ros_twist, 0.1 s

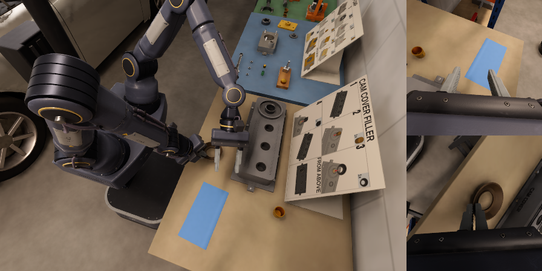R 398 -24 28, 36 39 -85, 57 63 53, 4. L 505 -101 135, 16 -72 -68, -96 -27 6, 53. Base. Camera 524 -397 739, -17 53 -83, 95 31 0

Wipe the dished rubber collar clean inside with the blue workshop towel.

right_twist: {linear: {x: -0.003, y: -0.004, z: -0.006}, angular: {x: 0.00, y: 0.00, z: 0.00}}
right_gripper: {position: 0.000}
left_twist: {linear: {x: -0.062, y: -0.188, z: -0.124}, angular: {x: 0.30, y: -0.08, z: -0.37}}
left_gripper: {position: 0.050}
cmd_vel: {linear: {x: 0.000, y: 0.000}, angular: {z: 0.00}}
